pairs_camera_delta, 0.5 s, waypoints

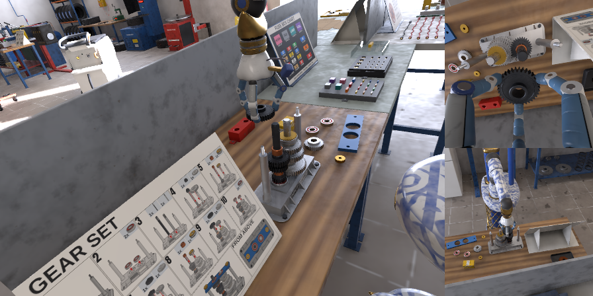R 95 -97 688, 16 82 55, -96 25 -9, 62, tips 0 -39 146, 34 20 146, -33 19 146. Base. Camera 555, -17 -83 -54

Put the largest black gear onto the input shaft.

position x=+6 y=+0 z=-21 rotation rx=-0.7 ry=-0.8 rz=-0.8 grip=-15 thumb thumb_x=+0 thumb_y=+22 thumb_z=-7 index index_x=-26 index_y=-17 index_z=-11 middle middle_x=+26 middle_y=-15 middle_z=-11
